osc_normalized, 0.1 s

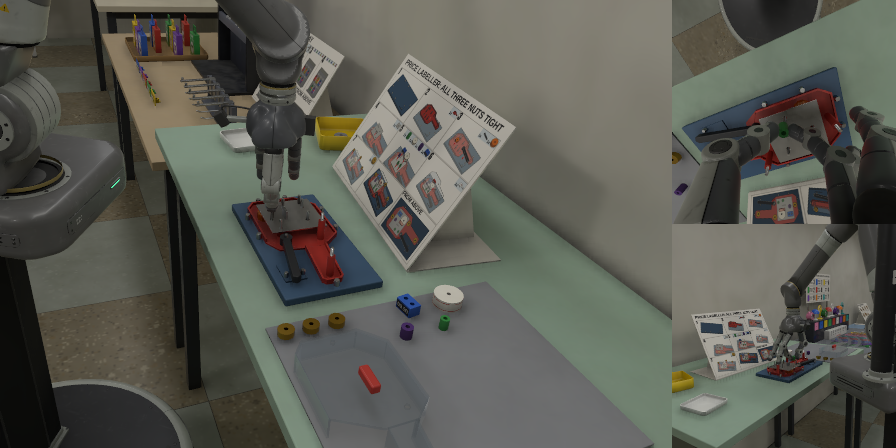R 429 152 947, 0 -1 -100, -11 99 0, 9, tips 0 -18 175, 30 94 176, 0 14 178, -30 102 174. Base. Camera 608 -770 1450, -6 86 -51, 99 12 9

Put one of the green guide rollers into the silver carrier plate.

[-0.003, 0.000, -0.006, 0.000, 0.000, 0.000, 1.00, 0.000, 0.000, 0.000, 0.000, 0.000, 0.000, 0.000, 0.000, 0.000, 0.000, 0.000, 0.000, 0.000, 0.000, 0.000]
